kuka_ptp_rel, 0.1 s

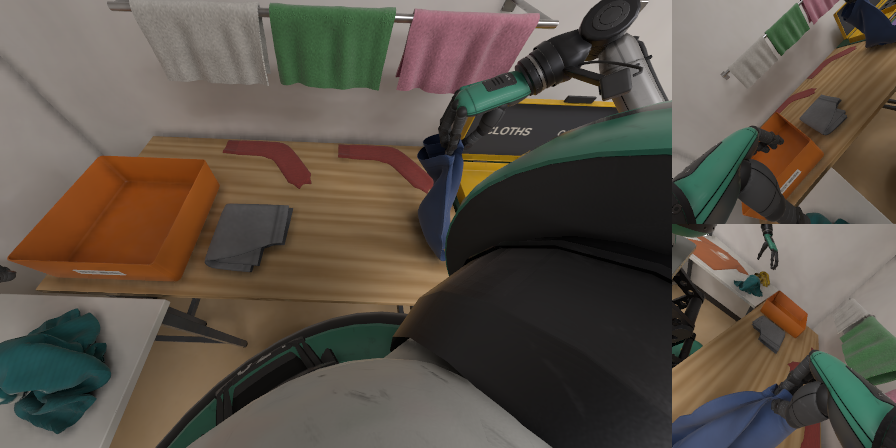R joints -41 54 68 116 111 -94 -55, 274 -435 289, 4 8 -100, 55 83 9, 0, tips 17 34 125, 19 50 125, 4 47 125, -12 47 121, -28 49 109. L joints 47 110 -55 123 136 -39 -56, 373 332 262, 12 -13 -99, -64 75 -17, 96, tips 15 12 123, 21 -105 124, 4 -106 125, -13 -107 122, -28 -104 102. Torso joints 330. Base. Head -31 54. Camera 81 -38 574, 46 -30 -84, -52 -85 2

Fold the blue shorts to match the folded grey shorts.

R: PTP_REL {A1 0.28, A2 0.88, A3 -2.08, A4 1.27, A5 -0.68, A6 2.37, A7 1.39}
